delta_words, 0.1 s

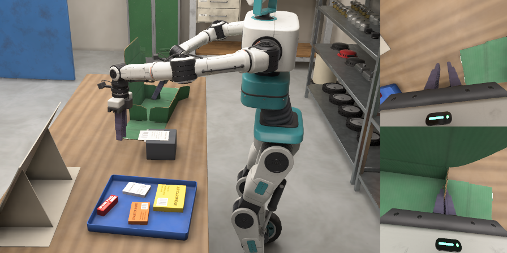R -161 849 2009, -44 90 8, 18 0 98, 2. L -259 819 1536, -2 100 -8, 28 8 96, 24. Base. Camera 868, 1 45 89, 100 -2 0

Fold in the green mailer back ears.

R left 23 down 2 near 2 tipleft 1 close 2 L left 1 down 3 near 1 tipaway 0 B500500500
